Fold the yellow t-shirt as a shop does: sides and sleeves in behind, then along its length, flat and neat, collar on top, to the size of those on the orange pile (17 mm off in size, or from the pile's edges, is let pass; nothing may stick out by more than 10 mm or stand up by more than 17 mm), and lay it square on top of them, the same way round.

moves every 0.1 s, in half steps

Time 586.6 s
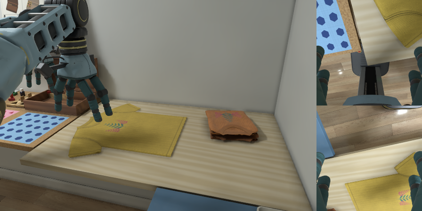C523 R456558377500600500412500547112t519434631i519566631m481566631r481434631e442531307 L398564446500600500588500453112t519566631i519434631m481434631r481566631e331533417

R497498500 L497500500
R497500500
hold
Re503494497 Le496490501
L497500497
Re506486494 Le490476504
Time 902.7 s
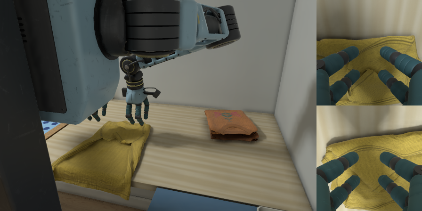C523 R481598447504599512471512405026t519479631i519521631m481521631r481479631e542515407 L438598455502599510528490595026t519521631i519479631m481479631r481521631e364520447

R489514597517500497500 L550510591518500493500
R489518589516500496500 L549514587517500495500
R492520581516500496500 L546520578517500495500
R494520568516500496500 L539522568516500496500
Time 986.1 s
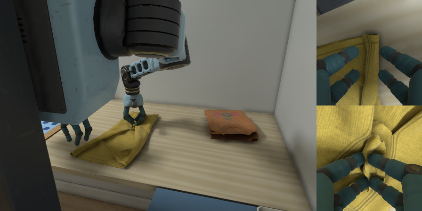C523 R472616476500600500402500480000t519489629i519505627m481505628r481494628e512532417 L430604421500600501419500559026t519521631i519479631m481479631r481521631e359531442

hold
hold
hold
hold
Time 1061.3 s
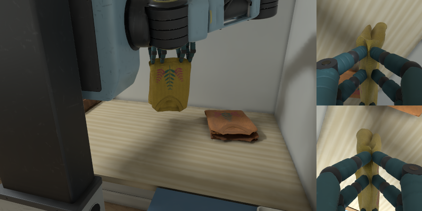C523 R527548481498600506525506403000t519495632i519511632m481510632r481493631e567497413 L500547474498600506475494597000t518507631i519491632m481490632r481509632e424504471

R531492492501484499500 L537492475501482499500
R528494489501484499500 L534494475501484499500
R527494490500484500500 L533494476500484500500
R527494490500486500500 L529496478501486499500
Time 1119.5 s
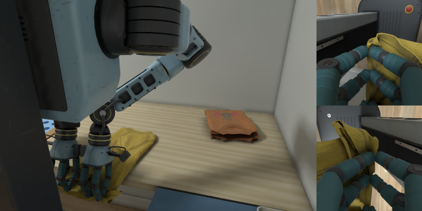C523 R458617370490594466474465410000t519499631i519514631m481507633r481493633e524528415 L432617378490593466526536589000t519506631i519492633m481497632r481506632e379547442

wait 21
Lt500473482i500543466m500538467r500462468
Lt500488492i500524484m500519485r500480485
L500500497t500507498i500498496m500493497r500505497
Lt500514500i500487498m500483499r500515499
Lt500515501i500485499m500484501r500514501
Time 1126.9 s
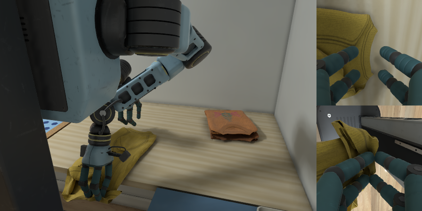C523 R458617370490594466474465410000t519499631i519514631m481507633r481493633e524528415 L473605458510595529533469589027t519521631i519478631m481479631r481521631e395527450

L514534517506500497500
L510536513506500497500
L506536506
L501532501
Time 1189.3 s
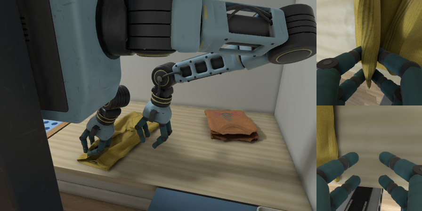C523 R495599410477597509590524464025t518479631i519521631m481521631r481479631e567516368 L445608411454587518581549468000t518507631i519492633m481491633r481507632e415529444

L496510496503500509500
L497512494504500507500
L497512497
L496512499503500503500
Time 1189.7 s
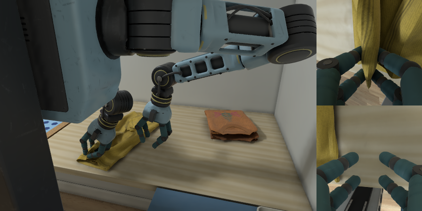C523 R495599410477597509590524464025t518479631i519521631m481521631r481479631e567516368 L445610411450585519579553470000t518507631i519492633m481491633r481507632e417531442

L494510500501500504500
L493510501
L494508500501500504500
L494508500
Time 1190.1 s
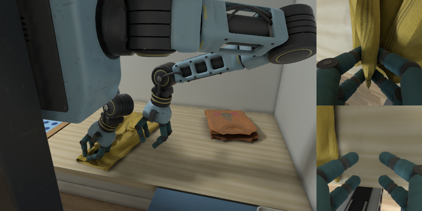C523 R495599410477597509590524465025t518479631i519521631m481521631r481479631e567516368 L444612411448583520578555470000t518507631i519492633m481491633r481507632e418532441

hold
hold
L497500500
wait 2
L499500501
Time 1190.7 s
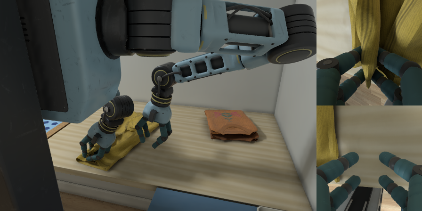C523 R495599410477597509590524464025t518479631i519521631m481521631r481479631e567516368 L444613411448583520577556470000t518507631i519492633m481491633r481507632e418532441

L499500504
L500500506
L497498506i500545462m500544463r500458463
L497498506t500478486i500535474m500534475r500467475
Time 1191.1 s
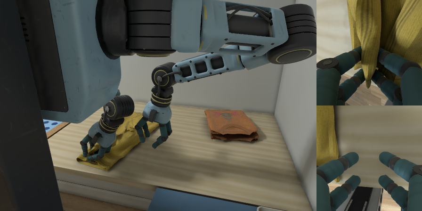C523 R495599410477597509590524464025t518479631i519521631m481521631r481479631e567516368 L444613412448583520577556470000t518507631i519492633m481491633r481507632e418532441

Lt500497496i500511492m500510492r500491493
L496496501t500511500i500491498m500491498r500510499
L497494500t500513501i500487499m500488499r500514500
L496494499t500513501i500485500m500487500r500515500
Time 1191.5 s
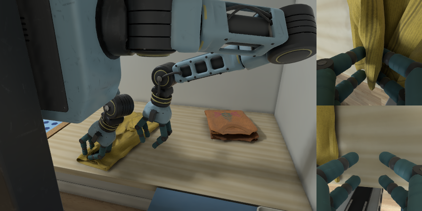C523 R495599410477597509590524465025t518479631i519521631m481521631r481479631e567516368 L444612413448583520577556470013t518516631i519487631m481486631r481513631e418532442

L496494499t500505500i500492500m500493500r500508500
L496494499i500498500m500498500r500502500
L499494499i500501500m500501500r500499500
L503496497t500495499i500508498m500508498r500492498
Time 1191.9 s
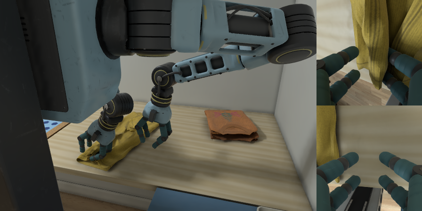C523 R495599410477597509590524464025t518479631i519521631m481521631r481479631e567516368 L443612413448583520577556470026t518521631i519479631m481479631r481521631e417531442

L509496494t500490497i500514495m500515495r500485495
L513498493t500489496i500516494m500517494r500483494
L517496492500500497500t500494498i500509497m500509497r500491497
L521496490499500496500t500499501i500501501m500501501r500499501
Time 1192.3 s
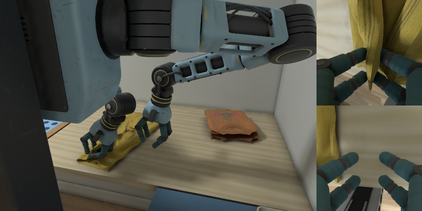C523 R495599410477597509590524464025t518479631i519521631m481521631r481479631e567516368 L445611412448583520577556470003t518511628i519492626m481491627r481509627e419531441

L523496489499500493500t500502502i500497503m500499502r500501502
L523496489497500491500i500496503m500498502r500502502
L523494489496500490500
L524492490496500487500t500501501
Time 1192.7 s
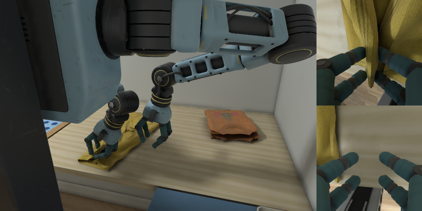C523 R495599410477597509590524464025t518479631i519521631m481521631r481479631e567516368 L450610410452585519580552469007t518513630i519489629m481489629r481511630e420531440

L521488490493500484500i500498501m500498501r500501501
L518484493493500482500
L513478496493500479500
L507472499493500476500r500501500
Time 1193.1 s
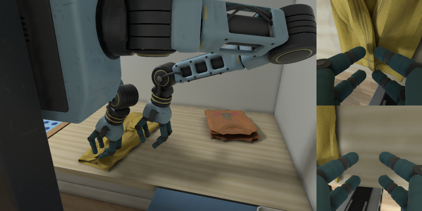C523 R495599410477597509590524465025t518479631i519521631m481521631r481479631e567516368 L454608409460591515584542467010t518513630i519488630m481488630r481512630e418529442

L500470503490500476500t500506501i500493501m500493501r500507501
L497476503493500482500t500507501i500492501m500492501r500508501
hold
hold
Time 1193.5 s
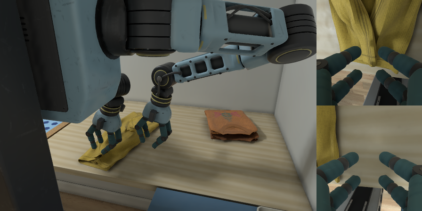C523 R495599410477597509590524465025t518479631i519521631m481521631r481479631e567516368 L455604410471595511589531466022t518520631i519481631m481481631r481518631e412526446

Lr500502500
hold
hold
L494498503499500499500t500503500i500497500m500497500r500503500
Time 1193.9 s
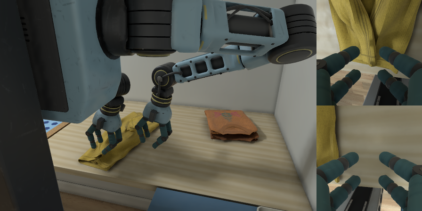C523 R495599410477597509590524464025t518479631i519521631m481521631r481479631e567516368 L455604410471595511589531466024t518520631i519480631m481480631r481520631e412526446

L493494507499500496500
L493490513497500494500
L493488515497500491500
L491486520496500490500
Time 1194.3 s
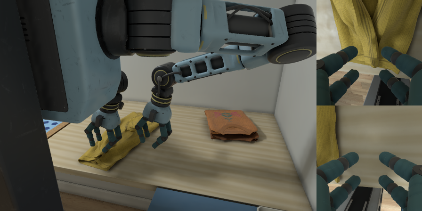C523 R495599410477597509590524465025t518479631i519521631m481521631r481479631e567516368 L454603411473596510589528465030t518523631i519477631m481477631r481523631e409525447

L488484525496500487500
L487484530494500486500
L486484534495500483500
L487488538495500483500
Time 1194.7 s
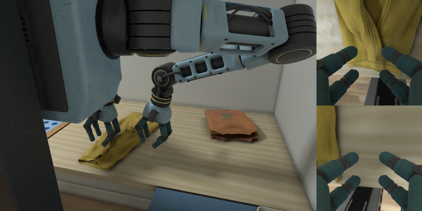C523 R495599410477597509590524465025t518479631i519521631m481521631r481479631e567516368 L453600416482598507592519465030t518523631i519477631m481477631r481523631e400522450

L487490541495500483500
L488492542494500486500
L488494545496500487500
L490496544496500487500
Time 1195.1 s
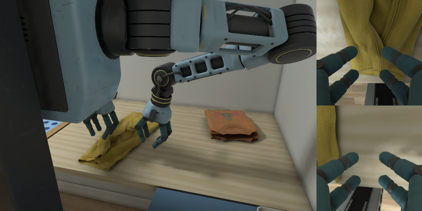C523 R495599410477597509590524465025t518479631i519521631m481521631r481479631e567516368 L451599424491600503593509464030t518523631i519477631m481477631r481523631e390520452

L491496540497500489500
L493496535496500490500
L494498531497500491500
L494498525
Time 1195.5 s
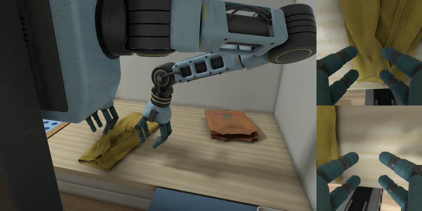C523 R495599410477597509590524464025t518479631i519521631m481521631r481479631e567516368 L450598430497600501593503464030t518523631i519477631m481477631r481523631e383519452

L496500521499500496500
hold
L497500506500500497500
hold
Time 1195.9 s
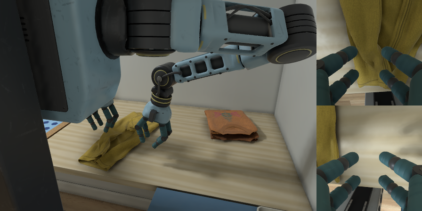C523 R495599410477597509590524464025t518479631i519521631m481521631r481479631e567516368 L450598433499600500593501464030t518523631i519477631m481477631r481523631e380519452

hold
hold
L500500494500498500500t500496499i500505499m500505499r500495499
L502500490500496500500t500493498i500510497m500510497r500490497
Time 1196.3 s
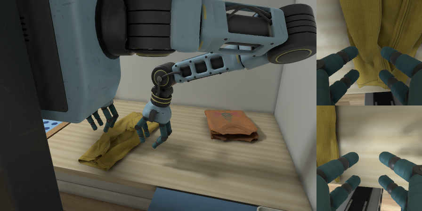C523 R495599410477597509590524464025t518479631i519521631m481521631r481479631e567516368 L450599433500600500594500465026t518521631i519479631m481479631r481521631e380519452

L503502486500496500500t500497499i500504499m500504499r500496499
L504502484500494500500t500501501i500498501m500498501r500502501
L504504482500494500500t500503501
L503504480500492500500
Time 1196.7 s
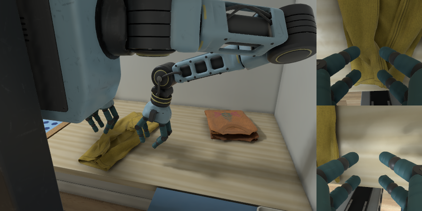C523 R495599410477597509590524465025t518479631i519521631m481521631r481479631e567516368 L451599431500600500594500467024t518520631i519481631m481481631r481519631e382520452

L503508477500490500500m500498500r500502500
L504510476500488500500i500499500
L506512475500488500500
L506514475500488500500
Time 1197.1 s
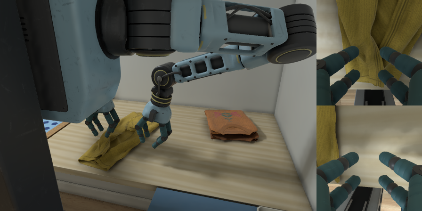C523 R495599410477597509590524464025t518479631i519521631m481521631r481479631e567516368 L452601427499600500597501474026t518521631i519479631m481479631r481521631e384522452

L505518473500486500500
L505520473500486500500
L503522475501488499500
L503524477500490500500
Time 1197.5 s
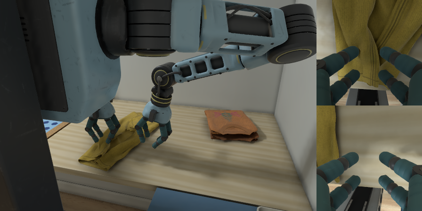C523 R495599410477597509590524464025t518479631i519521631m481521631r481479631e567516368 L453604423499600500598501481026t518521631i519479631m481479631r481521631e387525451

L503526480500490500500
L502528482499492499500
L499526487500494497500
L499524493501496499500
